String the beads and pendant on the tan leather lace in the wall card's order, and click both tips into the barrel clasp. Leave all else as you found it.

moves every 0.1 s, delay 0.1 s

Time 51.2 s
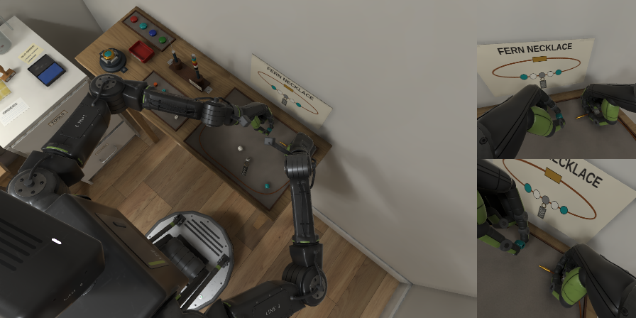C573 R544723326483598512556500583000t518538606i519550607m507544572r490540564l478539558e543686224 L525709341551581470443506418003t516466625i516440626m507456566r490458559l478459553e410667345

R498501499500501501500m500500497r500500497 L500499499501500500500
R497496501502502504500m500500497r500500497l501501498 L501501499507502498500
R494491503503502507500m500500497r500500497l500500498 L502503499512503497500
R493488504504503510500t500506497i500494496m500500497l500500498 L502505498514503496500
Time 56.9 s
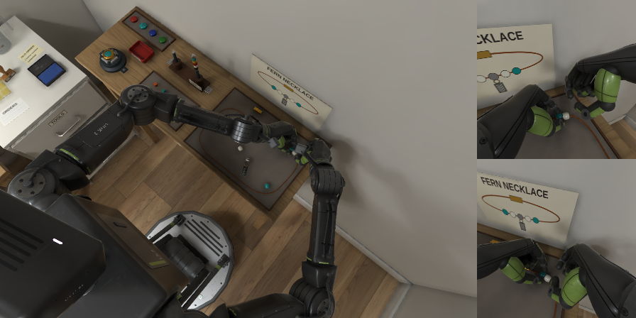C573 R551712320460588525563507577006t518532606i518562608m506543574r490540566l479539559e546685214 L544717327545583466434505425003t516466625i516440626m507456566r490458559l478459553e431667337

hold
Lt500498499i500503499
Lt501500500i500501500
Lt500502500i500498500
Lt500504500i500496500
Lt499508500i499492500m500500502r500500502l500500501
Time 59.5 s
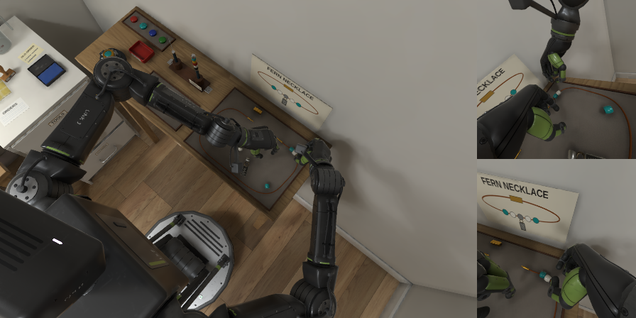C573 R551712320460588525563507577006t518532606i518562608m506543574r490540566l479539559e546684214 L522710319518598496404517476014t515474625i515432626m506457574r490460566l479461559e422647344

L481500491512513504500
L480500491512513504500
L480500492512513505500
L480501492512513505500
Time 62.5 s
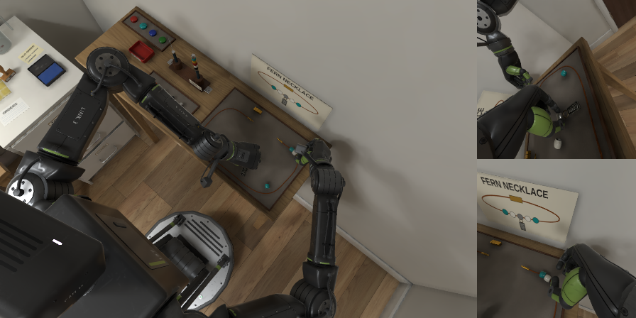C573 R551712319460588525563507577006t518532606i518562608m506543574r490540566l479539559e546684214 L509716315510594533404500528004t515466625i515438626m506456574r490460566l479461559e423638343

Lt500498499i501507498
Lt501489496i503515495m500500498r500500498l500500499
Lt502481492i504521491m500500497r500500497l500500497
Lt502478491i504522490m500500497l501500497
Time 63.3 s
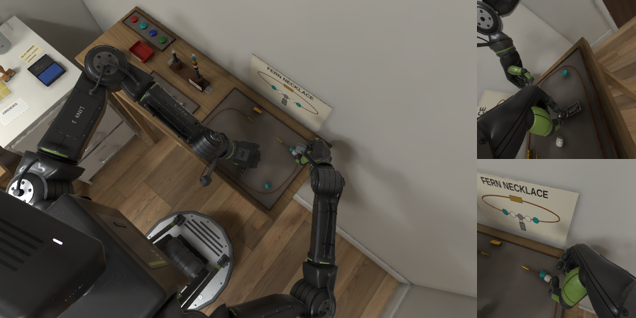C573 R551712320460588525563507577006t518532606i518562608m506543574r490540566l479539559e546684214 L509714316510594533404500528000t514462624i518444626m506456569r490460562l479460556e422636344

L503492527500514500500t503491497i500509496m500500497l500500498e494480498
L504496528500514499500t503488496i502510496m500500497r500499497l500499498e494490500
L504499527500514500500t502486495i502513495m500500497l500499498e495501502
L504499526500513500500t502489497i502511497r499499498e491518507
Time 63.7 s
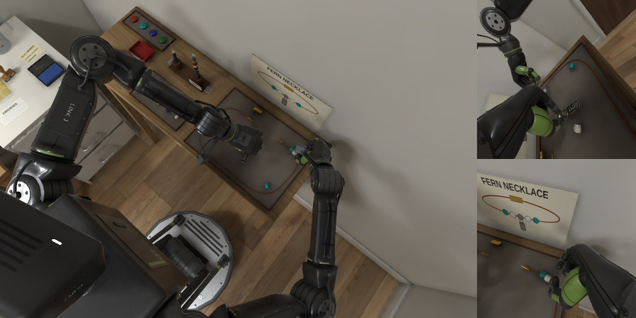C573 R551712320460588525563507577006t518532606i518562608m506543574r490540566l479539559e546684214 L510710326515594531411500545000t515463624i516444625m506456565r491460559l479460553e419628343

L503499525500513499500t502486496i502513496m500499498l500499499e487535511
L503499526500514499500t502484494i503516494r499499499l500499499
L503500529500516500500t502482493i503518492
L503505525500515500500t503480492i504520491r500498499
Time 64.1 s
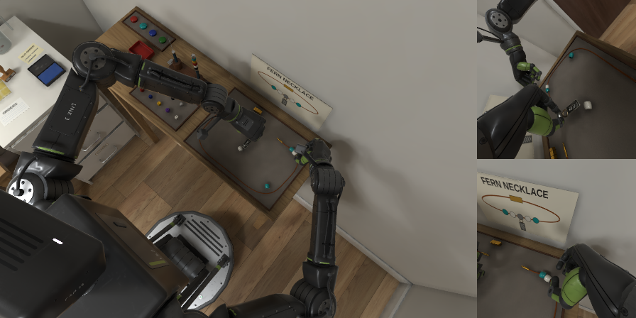C573 R551712320460588525563507577006t518532606i518562608m506543574r490540566l479539559e546684214 L513710338521594527421500561000t516463624i516444626m506455563r490458557l478458551e414639347

L502513517500511499500t503478491i504521490
L501515508501506499500i504521491
L500511503t502485495i502514495
L500506500t502491497i501509497
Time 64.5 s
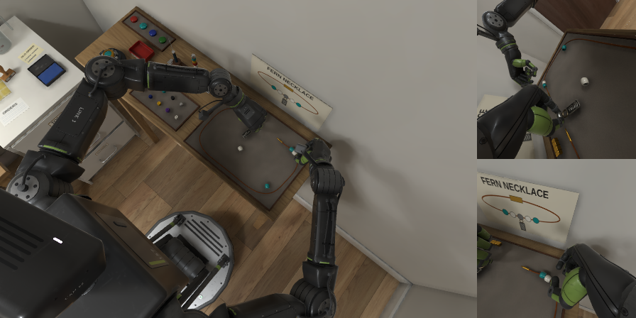C573 R551712320460588525563507577006t518532606i518562608m506543574r490540566l479539559e546684213 L514715346525594523432500573000t516463624i516444625m506455563r490457556l478458551e415652346

Lt502490497
hold
hold
Lt501495498i501505498
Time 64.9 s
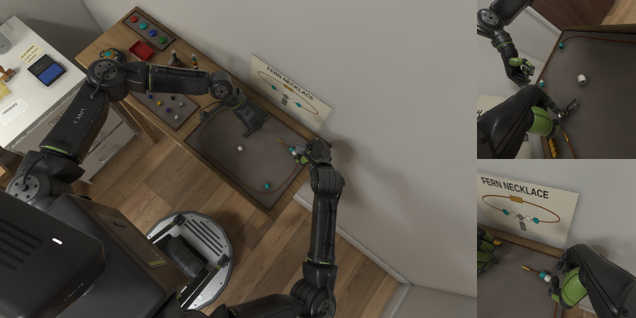C573 R551712320460588525563507577006t518532606i518562608m506543574r490540566l479539559e546684213 L514716346525594523432500573000t516463624i516444626m506455563r490457556l478458551e416652346

Lt499500500i500501500
Lt500502500i500498500
Lt500504500i499496500
Lt500505500i499493500m500500502r500501502l500501501
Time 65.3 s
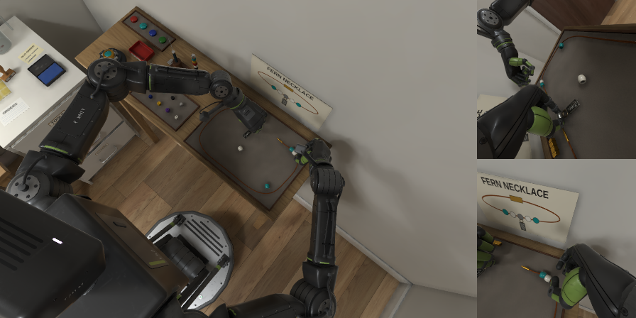C573 R551712320460588525563507577006t518532606i518562608m506543574r490540566l479539559e546684214 L514716346525594523432500573002t516465624i516443626m506455563r490457556l478458551e416652346

Lt500505500i499493500m500503504r500500504l501503503
Lt499502500i499494500m500500505r500501504l500501504
Lm500500504l500501503
L499494499i500501500m500498505r500503504l500499504
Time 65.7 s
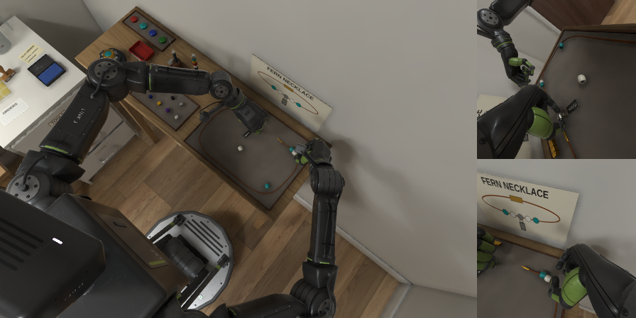C573 R551712320460588525563507577006t518532606i518562608m506543574r490540566l479539559e546684214 L514716346525594523432500573009t515470624i515435626m507457567r490457559l478460554e416652346

L499486499m500500506r500502504
L499481500m500501504r500502503e500488500
Re500500502 L498482499m500501503r500500502l500500501
L499487499r500500502
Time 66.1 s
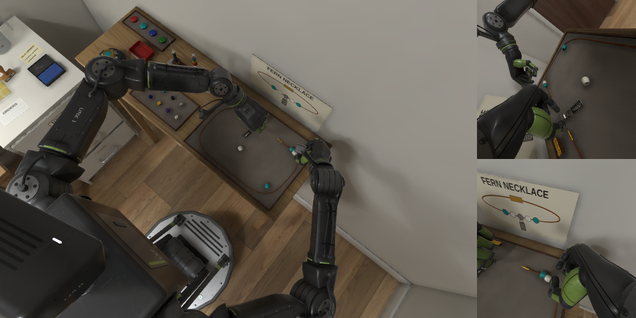C573 R551712320460588525563507577006t518532606i518562608m506543574r490540566l479539559e546683213 L514712346525594523432500573009t515470624i515436626m507456573r490460564l478459557e415649347

L498496499
Ll501501501
hold
hold
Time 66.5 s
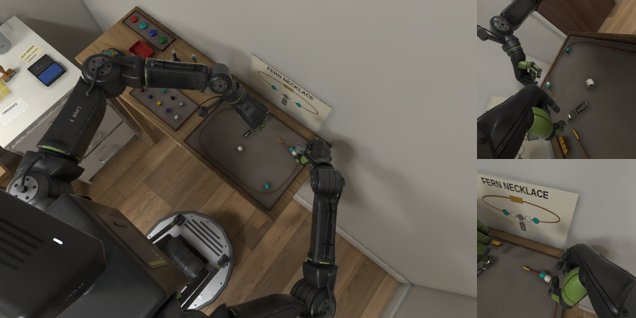C573 R551712320460588525563507577006t518532606i518562608m506543574r490540566l479539559e546684213 L514709346525594524432500573009t515470624i515436626m507457574r490460566l478460559e415648347

Lt500501500i500498500
Lt500510502i499488502
Lt500524502i499473501
Lt500534499i500466498
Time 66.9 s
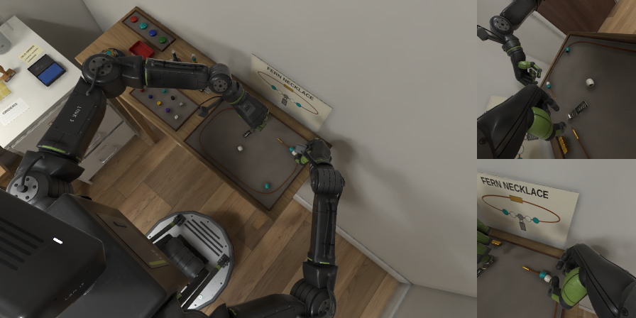C573 R551712320460588525563507577006t518532606i518562608m506543574r490540566l479539559e546684214 L514709346525594523432500573027t515481626i514422628m507457574r490460566l479461559e415648347

Lt501531497i501472496l500500501
hold
Lt500508498
hold
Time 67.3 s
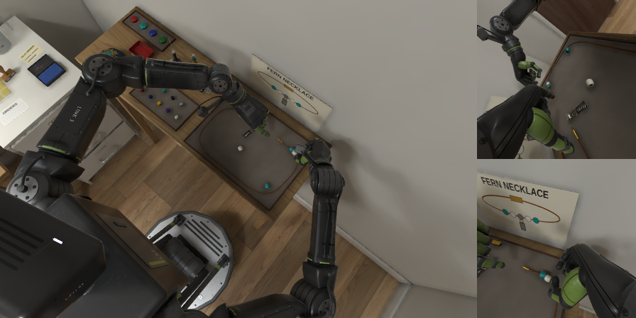C573 R551712320460588525563507577006t518532606i518562608m506543574r490540566l479539559e546684213 L514709346525594523432500573071t515511623i515394624m507457574r490460566l479460560e415648347

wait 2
Rt500499501i499501502
Rt500492509i498510511
Rt501477517i497526517
Rt498465515i497534512
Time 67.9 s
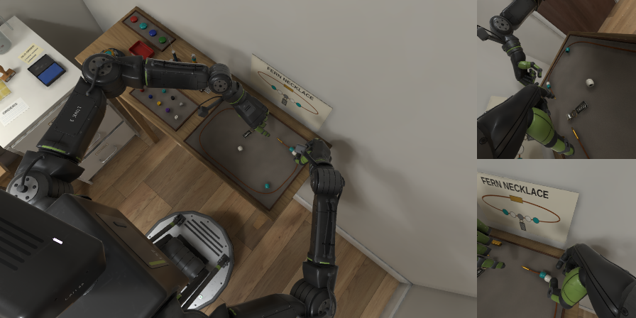C573 R551712320460588525563507577015t518527613i516570617m506543574r490540566l479539559e546684214 L514709346525594523432500573071t515512623i515394624m507457574r490460566l479460560e415648347

Rt500467507i500527504
Rt498479500i501516499
Rt498491498
hold
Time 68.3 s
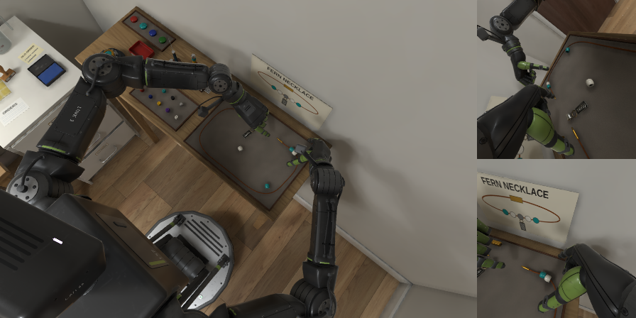C573 R551712320460588525563507577071t516489623i515605624m506543574r490540566l479539559e546684214 L514709346525594523432500573071t515512623i515394624m507457574r490460566l479460560e415648347

hold
hold
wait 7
R496494491503500494500t500504502i500498501 L498499501497493500500t500496501i500504501e500495501
R493489483505500488500t500518501i500488501 L497500503495486500500t500485501i500517499
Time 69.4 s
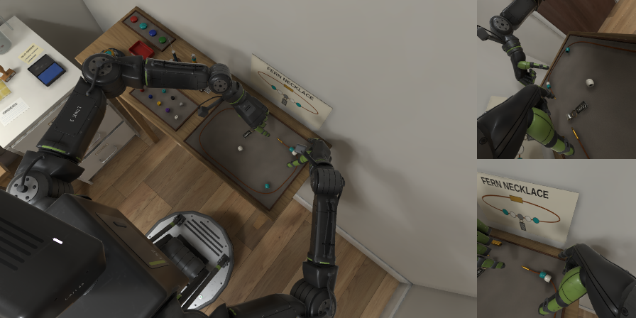C573 R551712319461589525563506577071t515488623i515604624m506543574r490540566l479539559e547684212 L514709346525594523431500573071t515512623i515395624m507457574r490460566l479460560e414647347

R491488479506501486500t500516501 L496500503495483500500t500484499i500517498
R490491481506501487500t500510500i499488500 L496500503495483500500t500487495i500514491
R493496488504500492500t500506500i499488500 L496500504494482500500t500489488i501513484
Rt500500498i500488500 L496500504494482500500t501490485i501511487
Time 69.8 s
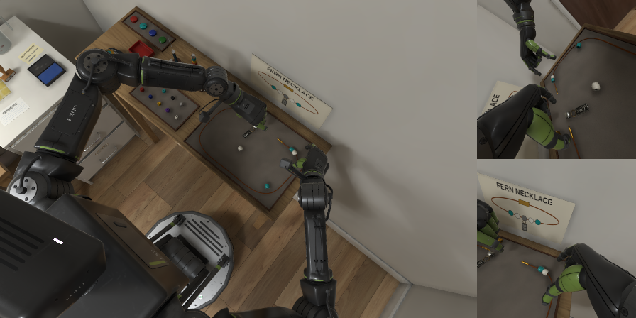C573 R548708312479592534563487576047t515505627i515589625m506543574r490540566l479539559e547685201 L513710348519596521415506553042t515493621i515417618m507457574r490460566l479460560e412643347

Rt500501498i500489500 L497500504494483500500t501489488i501509493
R499499500500500500500t500509500i500488500 L497500504494483500500t501488494i501509499e502483498
Rt500511500i500489500 L496500503494483500500t501490498i502512500
R499498499t500511500i500494500 L496500504495482500500t501490499i501505500
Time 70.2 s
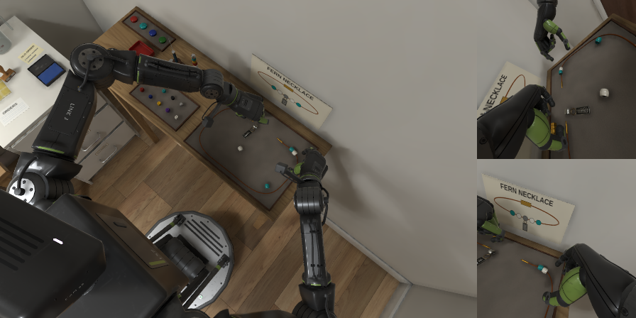C573 R548708312479592534563486576037t515508625i515576626m506543574r490540566l479539559e547685201 L512710350515597517406509532023t516480607i517429608m507457574r490460566l479460560e412639347

Rt500510500i500496500 L496501504495482500500i501505500e507482495
Rt500510500 L496499504494482500500t501495500i500503500e505487496
Rt500502499i500494499 L496500503494483500500t500505500i500503499e503494498
Rt500503500i500499500 L496501504494482500500t500500498i501507497m500500498r500499498l500500498e500500500
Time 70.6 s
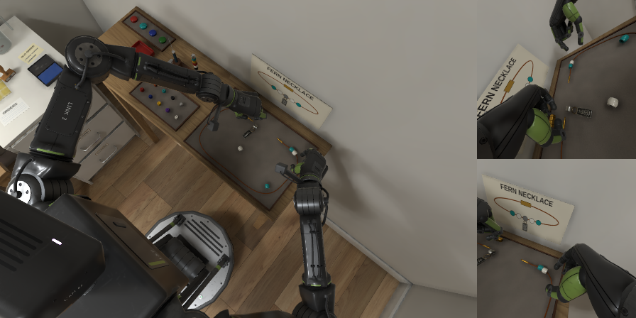C573 R548708311479592534563486576018t515523625i515568626m506543574r490540566l479539559e547685201 L510710352511599512401511502008t518470607i518437608m507457574r490460566l479460560e414630345

Rt500503499i500497499 L496501503494482500500t500498500i500501500m499500500r500499500l500501500e498506502
Rt501508499i501494499m500500498r500500498l500500498 L496500503494482500500i500498501e497510503
Rt500502500i500501500m500501500r500500501l500500501 L496500504494482500500t500499500i500499500m500500501r500500501e497511503
Rm500500501r500500501l500500501 L496500504494482500500t500499500i500499500e499509502
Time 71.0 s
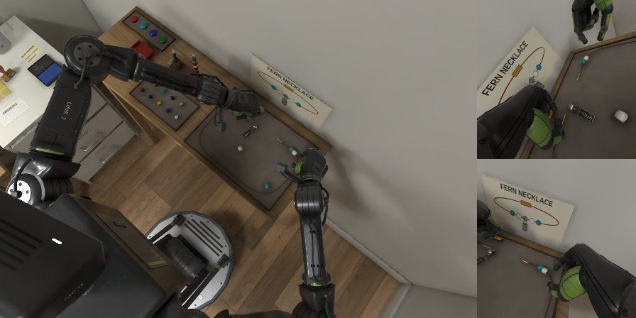C573 R548708312479592534563486576012t515526624i515564625m506543574r490540565l479539559e547685201 L509711353509599506403510479007t518470606i518439607m506457574r490460566l478461559e413632346

L496500504494482500500t500499500e500506501
L496500504495483500500e502503500
Rt500499500 L496500504495483500500
L496500504494483500500
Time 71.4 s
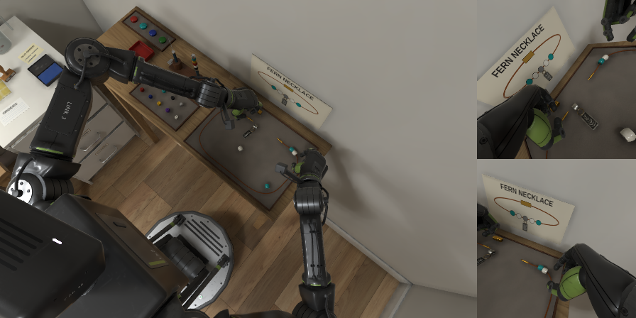C573 R548708312479592534563486576014t515526624i515567625m506543575r490540566l478539560e547685201 L508712355508600500412507454006t517468606i518438607m506457574r490460566l478461560e412634347

L496502504494482500500
L496503504495483500500
L496506503495485500500
L496509503496487500500
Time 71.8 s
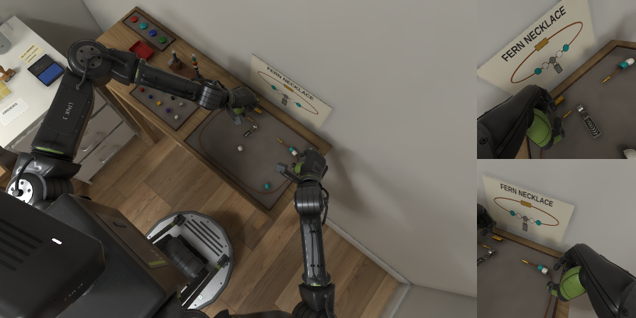C573 R548708312479592534563486576015t515526624i515567625m506543575r490540566l478539560e547685201 L506713357510599493428502430006t517468606i518438607m506457574r490460566l478461560e413637347

L497507502
L499502500499498500500
hold
hold
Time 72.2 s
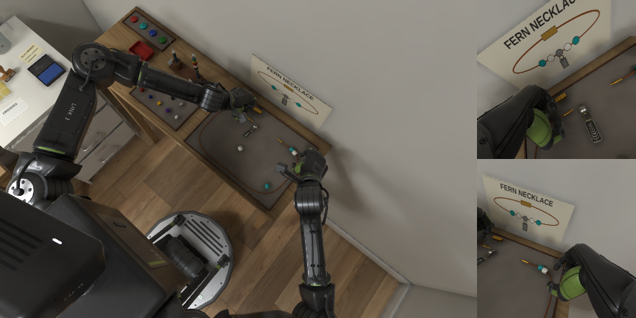C573 R548708312479592534563486576015t515526624i515567625m506543575r490540566l478539560e547685201 L506716357511599490435499424006t517468606i518438607m506457574r490460566l478461560e413638347

hold
L497502502501493500500e506499498
L495507504501486500500
L496510504501485500500
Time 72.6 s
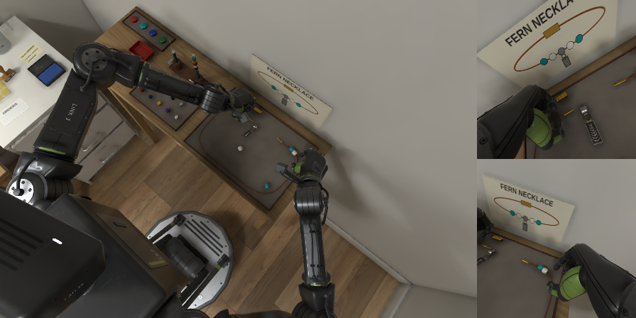C573 R548708312479592534563486576015t515526624i515567625m506543575r490540566l478539560e547685201 L505717358511599492441500420006t517468606i518438607m506457574r490460566l478461560e414638347

L496510504500488500500
L497509502500493500500
L498508500
hold
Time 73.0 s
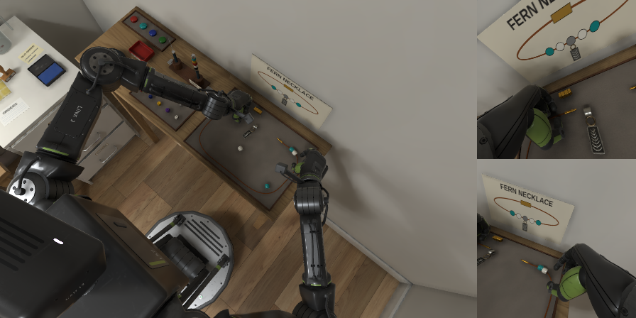C573 R548708312479592534563486576015t515526624i515567625m506543575r490540566l478539560e547685201 L504721360512599494453500412006t517468606i518438607m506457574r490460566l478461560e417642346

hold
Li499499501
L499501500
Lt500496501i500504501
hold
Lt500496500i501505500
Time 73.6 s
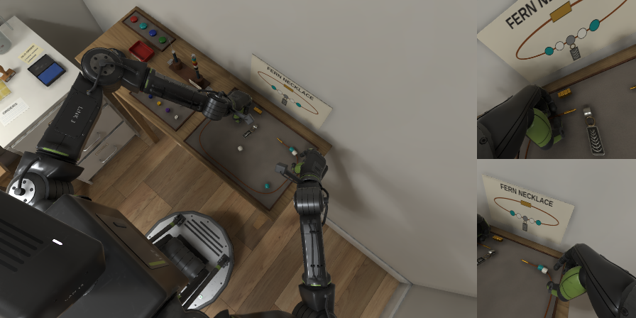C573 R548708311479592534563486576015t515526624i515567625m506543575r490540566l478539560e547685201 L504721360512599494453500412005t517467606i518439608m506457574r490460566l478461560e417642346

Li501505500
Lt500498500i501505500
Li500504500
Lt500502500i500501500
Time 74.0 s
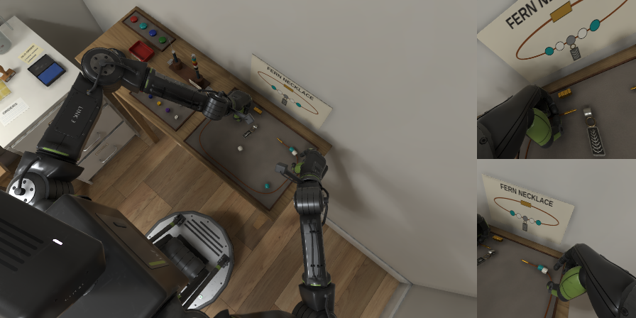C573 R548708311479592534563486576015t515526624i515567625m506543575r490540566l478539560e547685201 L505721360512599494453500412000t518463606i519446608m506457574r490460566l478461560e417642346

Lt500499499i500502499m500500499r500500499l501499499
Lt501496498i501505498m500500497r500500497l501500497
Lt501495498i501505498l501500497
Lt500495498m500500497r500500497l501500497
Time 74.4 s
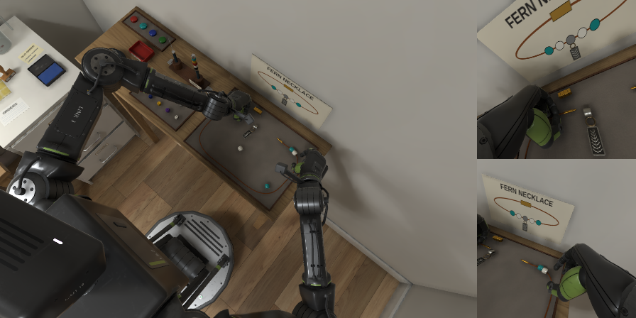C573 R548708312479592534563486576015t515526624i515567625m506543575r490540566l478539560e547685201 L504722360512599494453500412000t518462605i520449606m506457572r490460564l479461558e417642346

L499495499497503498500i500504498m500500497r500500497l501499497
L499492498494507496500m500500497r500500497
L499492499493510494500i501505498m500500497r500500497l500500498
L498496499492511493500t500497499i500503499m500500497r500499497l500500498
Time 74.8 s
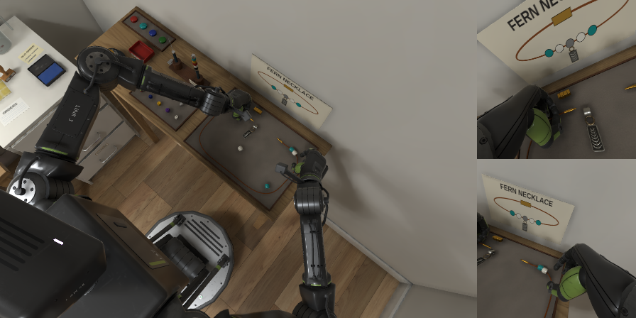C573 R548708311479592534563486576015t515526624i515567625m506543575r490540566l478539560e547685201 L505720359516598486445497416000t518461605i519449607m507457568r490460560l479460554e412642347

L499499499491511493500t500498499i500502499m500500497l500499498
L500499498491512493500m500499498l500499499e491503502
Re500499501 L500499498491512493500t500497499m500499500r499499500l500499501
L500498499492510493500r499499501
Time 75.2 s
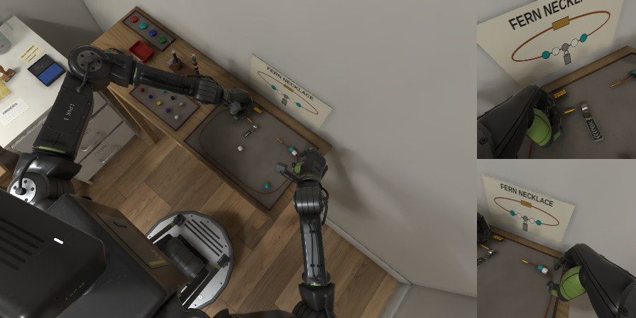C573 R548708311479592534563486576015t515526624i515567625m506543575r490540566l478539560e547685201 L505720358522593470431493428000t518462606i519449607m507456565r490459558l479459553e407643348

L500498500495506495500m500500501
Lr500500501
L499498499m500500501
hold
